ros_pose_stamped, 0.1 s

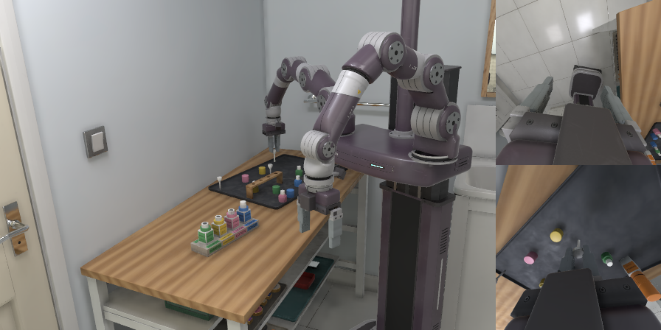R -67 -702 117, 0 -2 -100, -97 24 0, 19. L 482 172 212, 0 0 -100, 0 -100 0, 94. Base. Camera 1182 909 742, -53 -78 -32, -82 58 -5
right_pose: {position: {x: -0.0671, y: -0.7024, z: 0.1175}, orientation: {x: 0.617, y: -0.787, z: 0.006, w: 0.005}}
right_gripper: {position: 0.0194}
left_pose: {position: {x: 0.4815, y: 0.1718, z: 0.2122}, orientation: {x: -1.000, y: 0.000, z: 0.001, w: 0.001}}
left_gripper: {position: 0.0940}
base: {forward: 0.0000, left: 0.0000, turn_left: 0.000}

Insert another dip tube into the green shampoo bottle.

right_pose: {position: {x: -0.0265, y: -0.6736, z: 0.1473}, orientation: {x: 0.657, y: -0.754, z: 0.003, w: 0.004}}
right_gripper: {position: 0.0146}
left_pose: {position: {x: 0.4814, y: 0.1718, z: 0.2123}, orientation: {x: -1.000, y: 0.000, z: 0.001, w: 0.001}}
